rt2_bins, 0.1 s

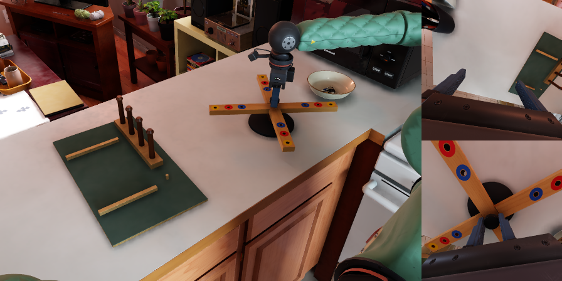R 641 -311 1008, 0 0 -100, 57 -82 0, 30. L 826 522 1244, 0 0 -100, 0 -100 0, 110. Camera 44 547 1655, 56 -55 -62, -69 -73 2

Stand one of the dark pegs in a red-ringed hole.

0 128 128 128 128 128 95 198 128 128 128 128 128 128 0
